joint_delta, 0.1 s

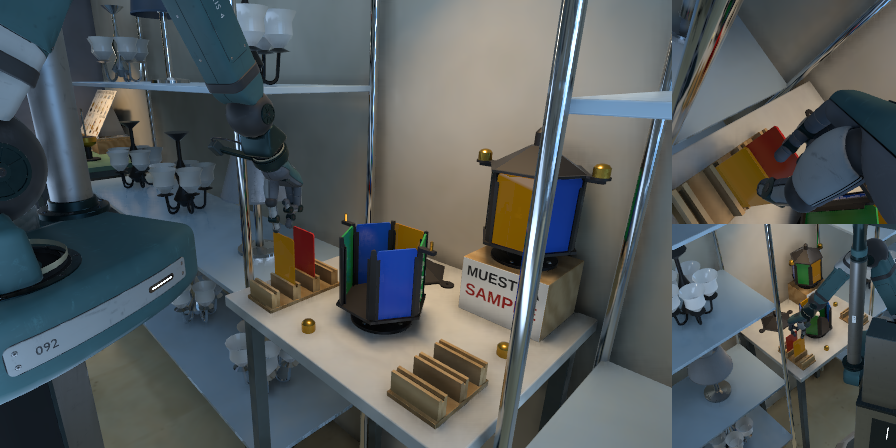R joints -83 21 127 0 1, 106 471 158, -2 -9 -100, 15 99 -9, 11, tips 15 28 125, 15 66 126, 6 43 74. Torso joints 651. Base. Camera 502 -223 427, -36 88 -32, 93 38 0

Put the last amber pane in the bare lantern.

R499534498468503500t500500500i500500500m500500500 B500500500
